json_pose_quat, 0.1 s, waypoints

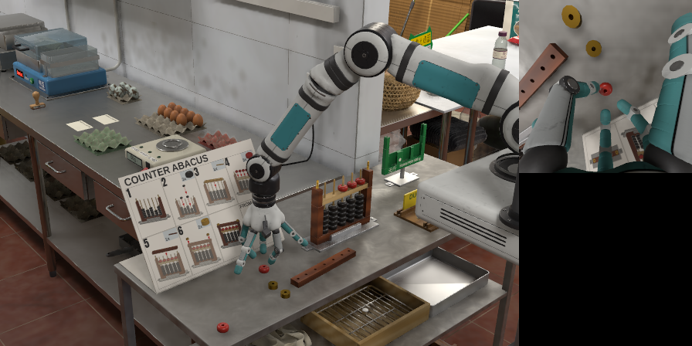R 598 260 52, 0 0 -100, 100 3 0, 41, tips 0 -28 147, 112 -37 129, 17 23 147, -17 23 147, -109 -35 133. Base. Camera -635 1212 987, 73 -55 -41, -61 -79 0
{"arm": {"position": [0.598, 0.260, 0.052], "rotation": [0.001, -0.698, -0.717, -0.001], "gripper": 0.041, "thumb": [0.000, -0.028, 0.147], "index": [0.112, -0.037, 0.129], "middle": [0.017, 0.023, 0.147], "ring": [-0.017, 0.023, 0.147], "little": [-0.109, -0.035, 0.133]}, "base": [0.000, 0.000, 0.000]}

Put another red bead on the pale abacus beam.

{"arm": {"position": [0.598, 0.259, 0.043], "rotation": [0.001, -0.702, -0.712, -0.001], "middle": [0.016, 0.022, 0.146], "little": [-0.113, -0.036, 0.129]}}
